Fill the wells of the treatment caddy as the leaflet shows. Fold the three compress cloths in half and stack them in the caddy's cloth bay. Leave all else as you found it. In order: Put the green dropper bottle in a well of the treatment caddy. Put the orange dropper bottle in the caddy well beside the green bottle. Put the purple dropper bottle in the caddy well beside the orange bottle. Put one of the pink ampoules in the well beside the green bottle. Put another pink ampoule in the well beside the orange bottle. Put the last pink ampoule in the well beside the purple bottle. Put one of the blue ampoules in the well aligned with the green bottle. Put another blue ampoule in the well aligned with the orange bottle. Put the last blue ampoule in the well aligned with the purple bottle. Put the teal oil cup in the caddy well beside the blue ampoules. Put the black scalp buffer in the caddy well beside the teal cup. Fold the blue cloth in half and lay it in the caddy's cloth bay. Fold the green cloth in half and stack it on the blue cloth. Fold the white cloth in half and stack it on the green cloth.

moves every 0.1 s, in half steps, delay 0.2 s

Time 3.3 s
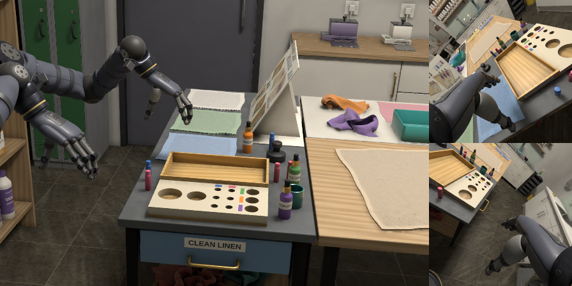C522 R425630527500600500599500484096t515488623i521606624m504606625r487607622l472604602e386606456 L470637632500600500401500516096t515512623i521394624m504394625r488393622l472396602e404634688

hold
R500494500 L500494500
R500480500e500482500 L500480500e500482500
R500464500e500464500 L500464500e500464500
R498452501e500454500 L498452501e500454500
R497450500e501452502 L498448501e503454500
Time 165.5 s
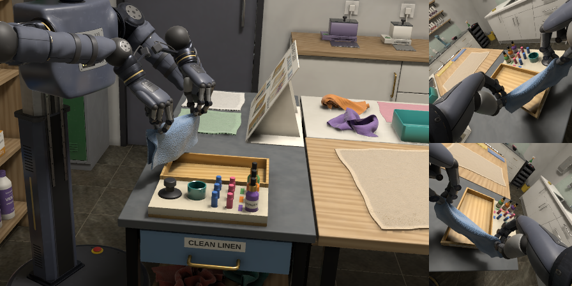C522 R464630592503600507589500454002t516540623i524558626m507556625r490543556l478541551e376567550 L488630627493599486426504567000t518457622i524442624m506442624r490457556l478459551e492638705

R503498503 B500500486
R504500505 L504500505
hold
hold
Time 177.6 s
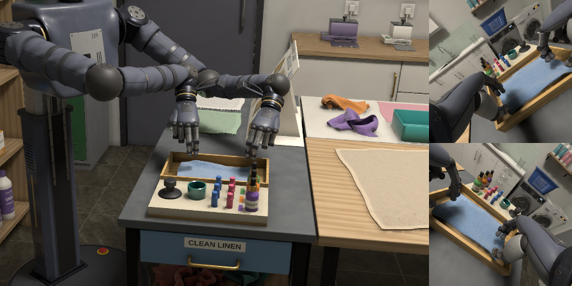C522 R490653618506599490502490401027t515525625i524568625m506568626r490540566l478539559e434598589 L532653614483597482522522595027t515474624i523432626m507432625r490460566l479461559e499630702

R500496500
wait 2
L500500500
Rt500497500i500504500m500504500 Lt500505500i500496500m500496500
R498496501500498500500t500488500i500512500m500512500 L497496505502498499500t500513500i500487500m500487500
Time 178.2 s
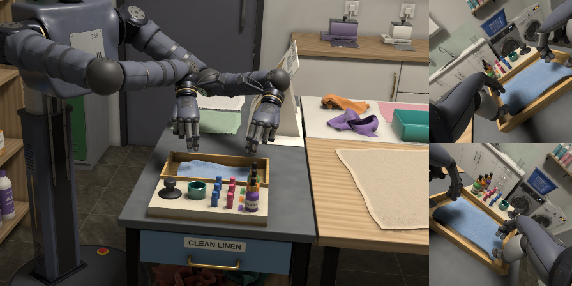C522 R490651618506599490502490401027t515525625i524568625m506568626r490540566l478539559e435595589 L532651614482597482522522595027t515474624i523432626m507432625r490460566l479461559e500629702

R497490503500494500500t500484500i500516500m500516500 L495490512503494500500t500516500i500484500m500484500
R495482504503488500500 L491484520503488500500
R493478504503484500500e494472487 L487478529503482500500
R487476506503482500500e493456482 L482472538506478501500
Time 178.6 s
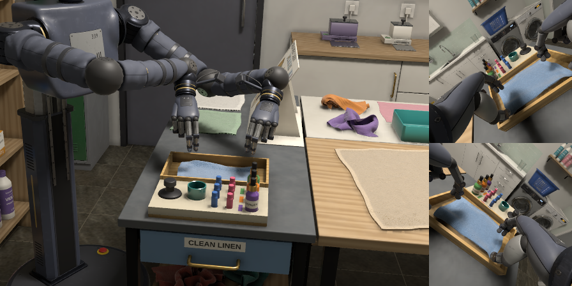C522 R489649619507599491507491401057t515511625i524583625m506583626r490540566l478539559e434594588 L531649616483597483518520596057t515489624i523417626m507417625r490460566l479461559e500631706

R485476510503478500500e492448484 L478470546506476501500e500514557
R486482509503476500500e488452482 L478478546507474502500e499508537
R488486507503474500500e486462480 L480482542506472501500e491506552
R487496506503474500500e485482481 L479498541506472501500
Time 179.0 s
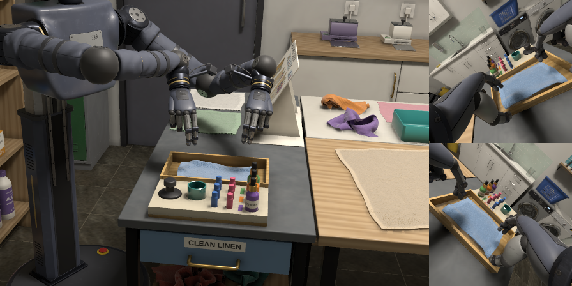C522 R487644620508600494522492403060t515509625i524584625m506584626r490540566l478539559e432584584 L528643625486598484500516599060t515491624i523415626m507415625r490460566l479461559e499634717

R491496505504474499500 L480500542506474501500e491510552
R491498505506474501500 L482502544507474502500
R491496505504476499500 L482500544508474501500
R489502506503476500500 L479504543508474501500
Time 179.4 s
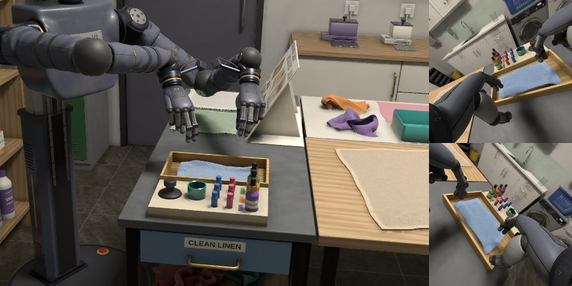C522 R485644622509600498541495409060t515509625i524584625m506584626r490540566l478539559e428580579 L524643634489598486480512597061t515491624i523415626m507415625r490460566l479461559e497636728

R491500505503474500500 L480502545506472501500
R491500505503474500500 L480504545507472502500
R489500506504474499500e478514477 L480502545507474502500
R489502506504476499500e478518477 L479502543508474501500
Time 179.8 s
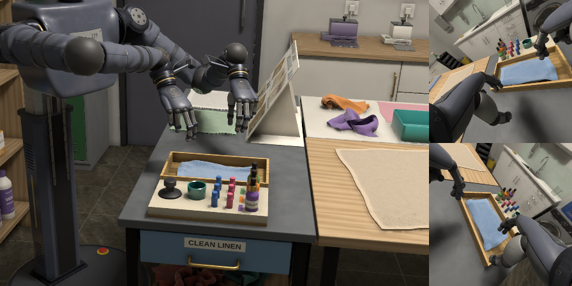C522 R483644623508600502557497418060t515509625i524584625m506584626r490540566l478539559e425580575 L519644644491599488460507592061t515491624i523415626m507415625r490460566l479461559e494638738

R488504505504476499500 L480502542507474499500
R491502505503480500500 L484502537506478501500
R491502505503484500500 L486502530506482501500
R495500504503488500500 L491502520504488502500
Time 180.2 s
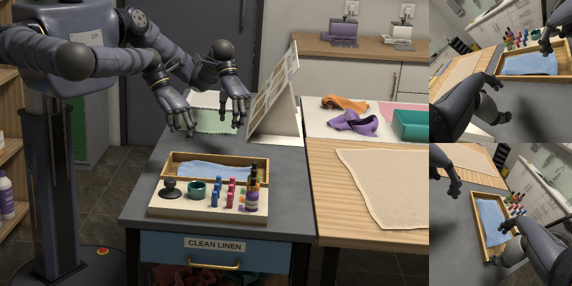C522 R480644624508599506570499429060t515509625i524584625m506584626r490540566l478539559e420582570 L515644653493599491444503583061t515491624i523415626m507415625r490460566l479461559e491638745

R496502501 L496500514503492500500
R498500501500496500500
R500500500
hold
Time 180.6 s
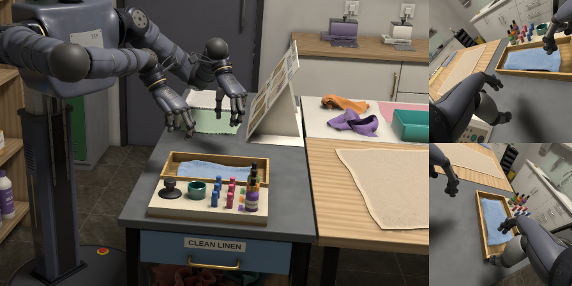C522 R480644625508599508575499433060t515509625i524584625m506584626r490540566l478539559e418582569 L514644656493600493438501579061t515491624i523415626m507415625r490460566l479461559e490638747

hold
B500500503
B500500511
L498500501 B500500523
B500500536
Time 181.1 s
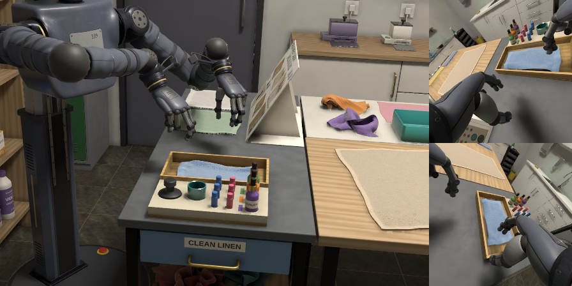C522 R480644625508599508575499434060t515509625i524584625m506584626r490540566l478539559e420582569 L514644657493600493438501579061t515491624i523415626m507415625r490460566l479461559e490638748

R501500504 L501500504 B500500548
R501500504 L501500504 B500500558
B500500566
B500500572
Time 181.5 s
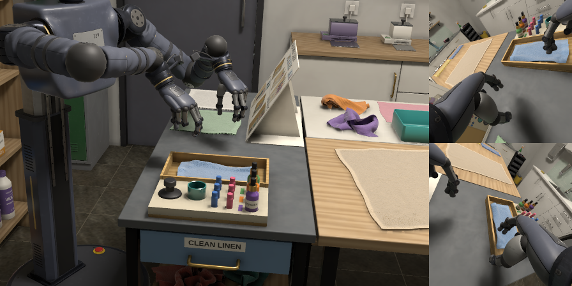C522 R486644637507599509582499443060t515509625i524584625m506584626r490540566l478539559e435582575 L517644673494600492430501571061t515491624i523415626m507415625r490460566l479461559e480638762

B500500576
L498500501500498500500 B500500578
B500500577
B500500575
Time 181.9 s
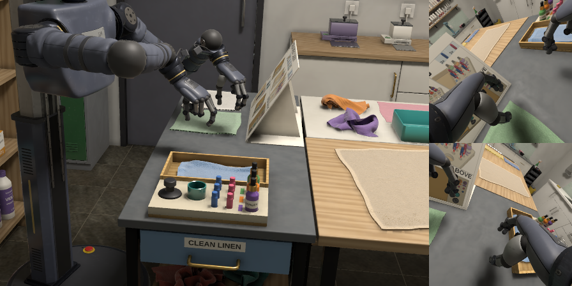C522 R495645661505599510593499462060t515509625i524584625m506584626r490540566l478539559e458582589 L516644702496600491416501554061t515491624i523415626m507415625r490460566l479461559e461638781

B500500571
B500500565
B500500557
B500500547
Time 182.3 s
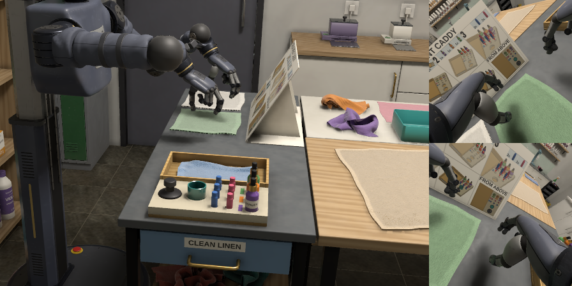C522 R497644685502599510599499483060t515509625i524584625m506584626r490540566l478539559e477582607 L509644730498600490406501534061t515491624i523415626m507415625r490460566l479461559e439638796

B500500535
L502500496 B500500523
R500500497 L502500496500502500500 B500500511
R502500496 L502498496
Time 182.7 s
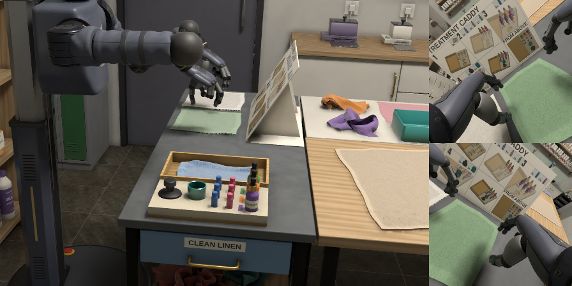C522 R496644700501599510600499496060t515509625i524584625m506584626r490540566l478539559e485582618 L503644746499599490402501521061t515491624i523415626m507415625r490460566l479461559e426638801

hold
R499500498
hold
hold
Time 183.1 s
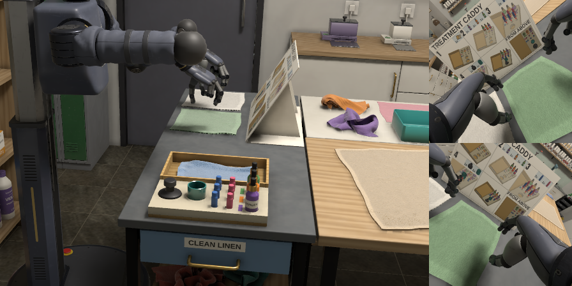C522 R496644701501599511600499497060t515509625i524584625m506584626r490540566l478539559e486582618 L502644747499599490402501521061t515491624i523415626m507415625r490460566l479461559e426638801

hold
R500506500 L500506500
R499512498 L499512498
R500520497 L500522497
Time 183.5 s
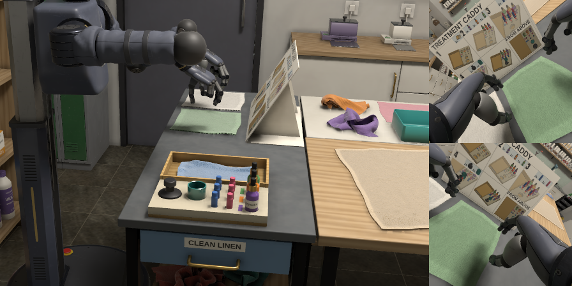C522 R496645701501599511600499497060t515509625i524584625m506584626r490540566l478539559e486582618 L502644747499599490402501521061t515491624i523415626m507415625r490460566l479461559e426638801

R502526499 L502528499
R502536499 L502534499
R499542498 L500540497
R500542497 L502542496500502500500
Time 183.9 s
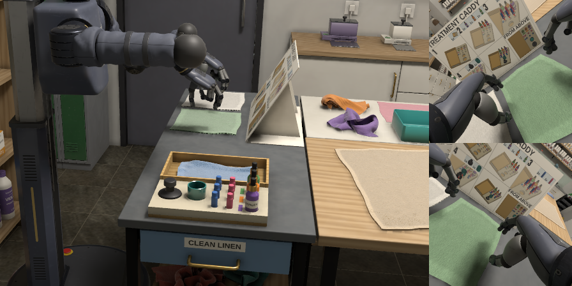C522 R497649701501599511600499497060t515509625i524584625m506584626r490540566l478539559e486586618 L503649747499599490402501521061t515491624i523415626m507415625r490460566l479461559e423640801

R500538497500502500500e500520503 L500540497
R500532497e499516506 L502534499
R499526498e500512503 L502526499
R499524498e500512503 L499522498
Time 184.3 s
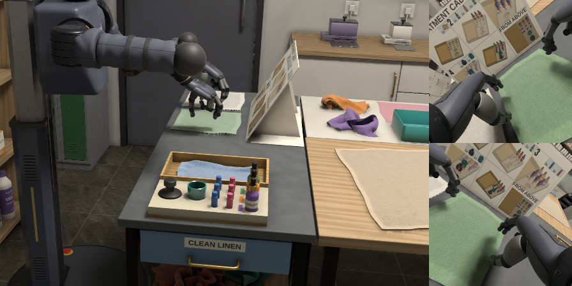C522 R497658700501599511600499496060t515509625i524584625m506584626r490540566l478539559e486591619 L503658746499599490402501522061t515491624i523415626m507415625r490460566l479461559e419642800

R500520500 L500520500
R500520500 L500520500
R500520500 L502520499
R499520498 L499520498
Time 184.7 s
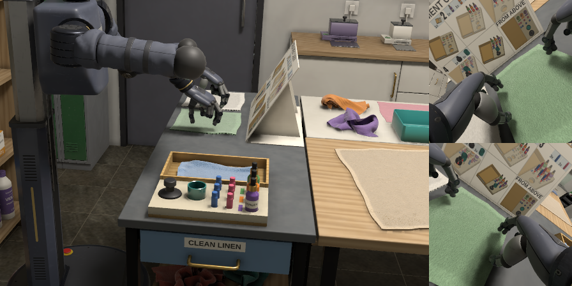C522 R496663700501599511600499496060t515509625i524584625m506584626r490540566l478539559e486593619 L503663746499599490402501522061t515491624i523415626m507415625r490460566l479461559e418644799

R500518500 L499520498
R500516500 L500516500
R500512500 L500512500
R500508500 L500508500
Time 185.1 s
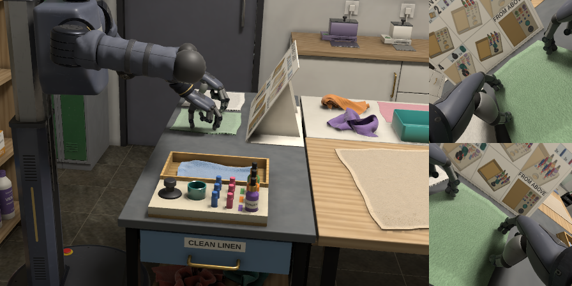C522 R496667700501599511600499496060t515509625i524584625m506584626r490540566l478539559e485596620 L503667746499599490402501522061t515491624i523415626m507415625r490460566l479461559e416645798

hold
hold
Rt500503500i500498500m500498500 Lt500498500i500503500m500503500
Rt501507500i500496500m500496500l501500500 Lt500492500
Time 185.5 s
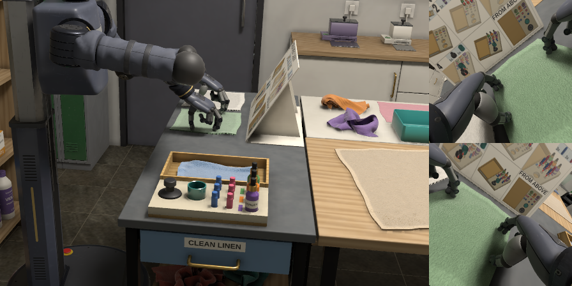C522 R497668700502599511600499496060t515509625i524584625m506584625r490540566l478539559e485596620 L503668746499600490402501522060t515491624i523416626m507416625r490460566l479461559e416645798

Rt501516499i499492500m500492499r500500497l501500498 Lt501485499i500505500m500506500r500500497l500500498
Rt502523497i499489499m500488498 Lt501481498i500506499m499508499
Rt501521496i499490499m500487498r500500497l501500497 Lt501481497i500508499m499510498r500500497l501500497
Rt501514497i500492499m500489499r500500497 Lt501486498i500508499m499510499r500500497
Rt500505499i500495500l500500498 Lt500494500m500508500l501499498
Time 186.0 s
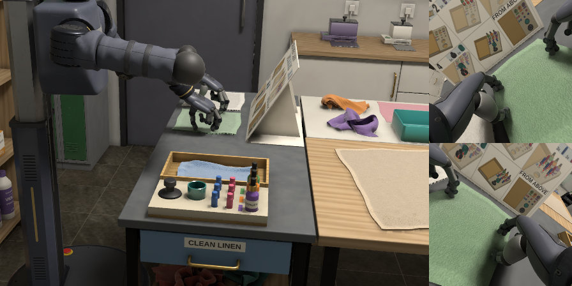C522 R497668700501599511600499496032t516527623i523573625m506576624r490540563l479540557e485597620 L503668746499599490402501522038t516475623i523423625m506420624r491460563l479461557e416645798

Rt499497501i501499500m500496500r500500499l501500500 Lt500500501i500503500r500500497l500500498
Rt499490502i501505501m500501501r500500502l500500502 Lt499502501l500500498
Rt499486502i501508501m500504501r500501504l500499503 Lt499503501r499499498l500500498
Rt499487502m500505501 Lt499503501m500503500l500499499
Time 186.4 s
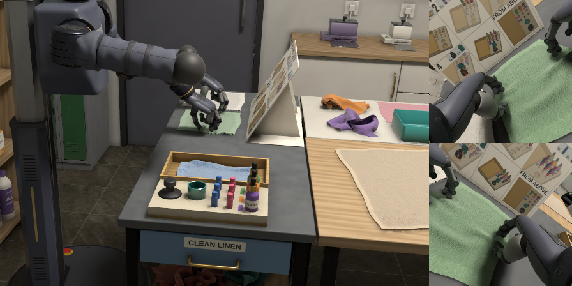C522 R497668700502599511600499496027t516529622i523570625m506573624r490540562l479540556e485597620 L503668746499599490402502522029t516470623i524428625m506425624r491460560l479460554e416645798

Rt499488501i500505500m500505501r500500502l500500502 Lt499504501r499499500l500499500
Rt499490501i500504500r500500502 Lr500500502l500500502
Rt499491501m500505502l500500501 Lt499504501r500500503
Rt500498500i500501500m500503501 Li500500501
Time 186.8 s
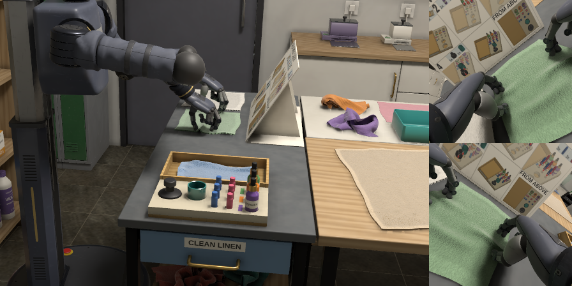C522 R497668700501599511600499496042t515518624i524577625m506574624r490540566l479539559e485597620 L503668746500599490402502522030t516471623i524428625m506425625r490459559l478459554e416645798

Rt500506500i500497500m500499501r500500499 Lt500505501i500499501r500500502l500500502
Rt501514498i499493499m500496499r500500497l500501498 Lt500507501m500501501r500501503l501501503
Rt501521496i499490499m500492499l501500497 Lt500508501i500498500m500500501r500501503
Rm500492498r500500497l501501497 Lt499508501r500501503l501501503
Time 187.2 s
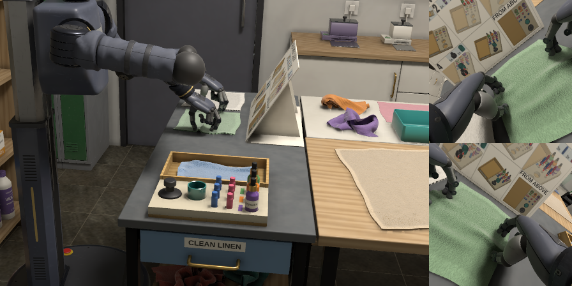C522 R496668700501599511600499496039t515520624i523575625m506574625r490540565l478539559e485597620 L503668746500599490402502522032t516473624i524427626m506425625r490459563l478460557e416645798

Rt500508499m500494500r500500497l501501498 Lt499508500r500500502l500500502
Rt500499501r500500497l500500498 Lt499508500
Rt500495502r500500497l500500498 Lt499508500
Lt500501500i500502500m500503500
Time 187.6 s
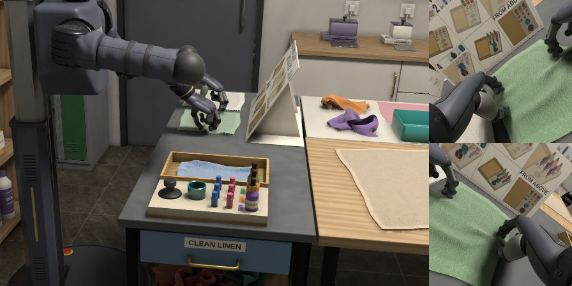C522 R497668700502599511600499496018t516536622i523567624m507570624r490540561l479540555e485597620 L503668746500599490402502522039t515479624i524426625m506425625r490460566l479461560e416645798

Rt499494501i501501500m500498500r499500500l500501500 Lt501493499i500504499m500504499r500500499l500500499
Rt499492502i501503501m500500501r500500502l500499503 Lt501484498i499507499m500507498r500500497l500500497
Rt499490502i501504501m500502501r500501505l500499503 Lt502478495i499509498m500510497l501500497
Rt500491501r500501504l500500503 L497504500i499508499m500510498r500500497
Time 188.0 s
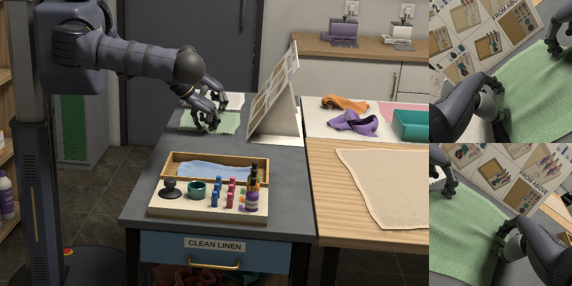C522 R497668700502599511600499496024t515530623i523568624m507570625r490540561l479540555e485597620 L503668746499599490402502522033t515476623i523430625m506426625r490460565l478461559e416645798

Rt500491501m500502501r500501503l500500503 Lt500493498i500505499r500500497l501499498
Rt500492501r500500502l500500502 Lt499502502i500502500m500502501l501499498
Rt500493501m500503501 Lt499506503m500500501r500500497l500500498
Rt500498500m500501500 Lt499506503i500500501l500500498
